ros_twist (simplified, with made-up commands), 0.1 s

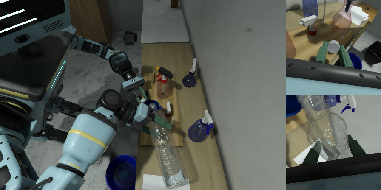R 605 -217 214, 82 -20 -54, 55 4 83, 67. L 522 8 78, 48 -79 -38, -85 -53 0, 29. Base. Camera 571 -426 720, -6 58 -81, 100 3 -5

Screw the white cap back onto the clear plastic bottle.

right_twist: {linear: {x: 0.006, y: -0.001, z: 0.000}, angular: {x: -0.04, y: -0.01, z: 0.03}}
right_gripper: {position: 0.063}
left_twist: {linear: {x: 0.000, y: 0.000, z: 0.000}, angular: {x: 0.00, y: 0.00, z: 0.00}}
left_gripper: {position: 0.000}
cmd_vel: {linear: {x: 0.000, y: 0.000}, angular: {z: 0.00}}
